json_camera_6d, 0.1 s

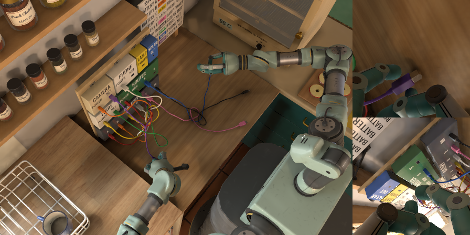R 99 -212 1385, -100 4 9, 3 99 -13, 21, tips 0 28 101, 12 7 147, -12 7 147. L -72 182 1378, -17 -16 97, 64 73 23, 33, tips 0 -29 102, 20 -12 147, -20 -11 146. Base. Camera 1333, 2 -45 -89
{"right": {"position": [0.099, -0.212, 1.385], "rotation": [0.091, 0.124, 0.988, 0.034, 0.991, -0.127], "gripper": 0.021, "thumb": [0.000, 0.028, 0.101], "index": [0.012, 0.007, 0.147], "middle": [-0.012, 0.007, 0.147]}, "left": {"position": [-0.072, 0.182, 1.378], "rotation": [0.746, -0.665, 0.022, 0.643, 0.729, 0.234], "gripper": 0.033, "thumb": [0.000, -0.029, 0.102], "index": [0.020, -0.012, 0.147], "middle": [-0.020, -0.011, 0.146]}, "base": [0.000, 0.000, 0.000]}

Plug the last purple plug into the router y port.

{"right": {"position": [0.099, -0.212, 1.385], "rotation": [0.092, 0.123, 0.988, 0.034, 0.991, -0.127], "gripper": 0.021, "thumb": [0.000, 0.028, 0.102], "index": [0.012, 0.008, 0.147], "middle": [-0.012, 0.007, 0.147]}, "left": {"position": [-0.072, 0.182, 1.378], "rotation": [0.746, -0.665, 0.022, 0.643, 0.729, 0.234], "gripper": 0.027, "thumb": [0.000, -0.029, 0.102], "index": [0.013, -0.007, 0.148], "middle": [-0.012, -0.007, 0.147]}, "base": [0.000, 0.000, 0.000]}
